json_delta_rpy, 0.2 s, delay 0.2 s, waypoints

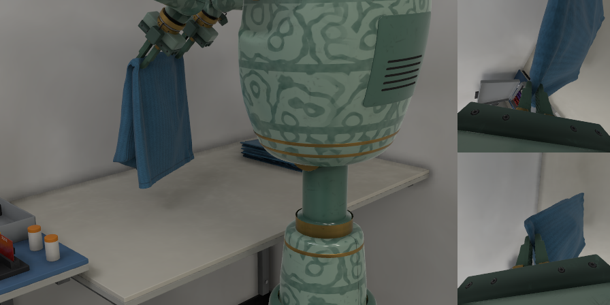R 587 -82 419, 64 22 -74, -68 -27 -67, 7. L 520 91 417, 63 23 -74, -69 -28 -67, 10. Base. Camera -793 1041 614, 70 -66 -27, -69 -72 -2

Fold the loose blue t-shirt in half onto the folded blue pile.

{"right": {"position": {"x": 5.5, "y": -0.4, "z": 0.9}, "rotation": {"roll": 0.8, "pitch": -3.9, "yaw": -2.0}, "grip": 0.04}, "left": {"position": {"x": 8.5, "y": 0.7, "z": 0.9}, "rotation": {"roll": 0.8, "pitch": -3.9, "yaw": -2.0}, "grip": 0.05}, "base": {"forward": 0.0, "left": -0.4, "turn_left": 0.0}}
